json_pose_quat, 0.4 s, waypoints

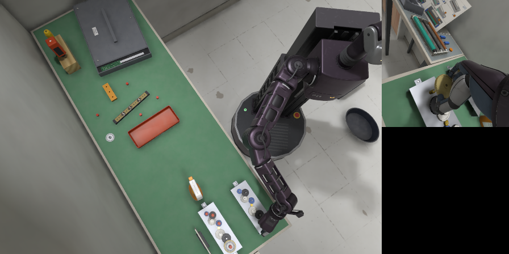R 663 -177 953, 0 0 -100, 91 -41 0, 30, tips 14 11 91, 13 68 92, 5 38 54, -9 35 48, -18 35 43. Base. Camera 606 -501 2234, -25 -3 -97, -11 99 0
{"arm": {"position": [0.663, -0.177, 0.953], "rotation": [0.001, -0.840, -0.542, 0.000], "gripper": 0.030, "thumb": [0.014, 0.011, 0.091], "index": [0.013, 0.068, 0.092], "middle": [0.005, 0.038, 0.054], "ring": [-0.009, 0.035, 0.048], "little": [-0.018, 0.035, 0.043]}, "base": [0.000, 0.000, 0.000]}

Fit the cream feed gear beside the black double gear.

{"arm": {"position": [0.663, -0.177, 0.929], "rotation": [-0.001, -0.843, -0.538, 0.000], "gripper": 0.014, "thumb": [0.013, 0.016, 0.090], "index": [0.014, 0.063, 0.091], "middle": [0.005, 0.037, 0.055], "little": [-0.018, 0.034, 0.044]}}
